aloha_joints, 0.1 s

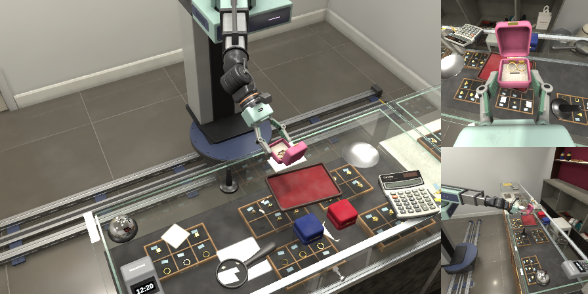R joints 25 85 95 48 -133 43 -59, 784 -216 134, 83 17 -53, 20 -98 0, 61. Torso joints 615. Camera 1544 -715 1049, -64 27 -71, 42 91 -3
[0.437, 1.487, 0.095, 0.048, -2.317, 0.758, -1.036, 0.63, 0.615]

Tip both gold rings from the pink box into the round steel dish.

[0.349, 1.476, 0.085, 0.039, -2.316, 0.725, -1.029, 0.53, 0.615]
